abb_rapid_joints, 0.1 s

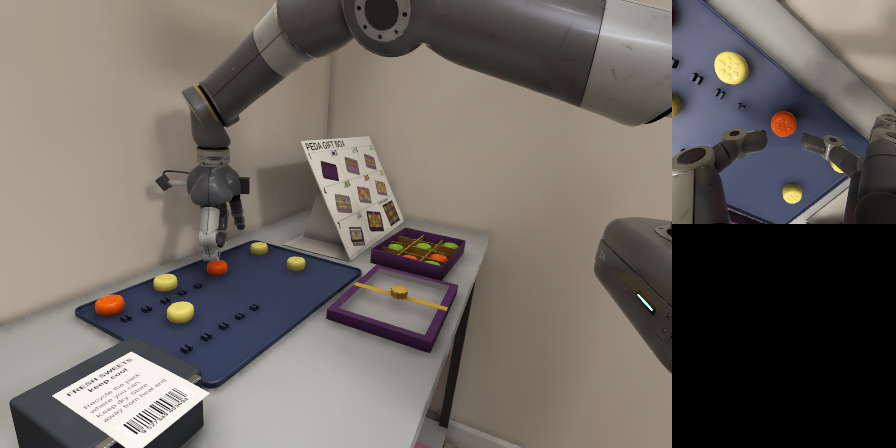R joints -6 67 -34 56 12 77 18, 781 -120 873, 1 -3 -100, 45 -89 3, 39, tips 0 -32 158, 30 120 161, 0 30 160, -30 125 157. Torso joints 773. Base. Camera 328 464 1156, 32 -90 -29, -94 -35 6
MoveAbsJ [-6.5,67.0,-34.2,55.6,11.5,76.5,18.4], vmax, fine, tool0;
g_MoveTo 39.4;
Set_thumb [0.0,-32.3,157.8];
Set_index [30.3,119.6,161.5];
Set_middle [0.0,30.4,160.1];
Set_ring [-30.3,124.9,156.8];
Set_torso [772.9];
Set_base [0.0,0.0,0.0];

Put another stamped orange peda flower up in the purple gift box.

MoveAbsJ [-6.5,66.7,-34.2,56.2,11.9,75.6,18.5], vmax, fine, tool0;
g_MoveTo 39.7;
Set_thumb [0.0,-32.6,157.9];
Set_index [30.3,124.3,157.0];
Set_middle [0.0,30.5,160.0];
Set_ring [-30.3,124.9,156.9];
Set_base [0.1,0.0,0.0];
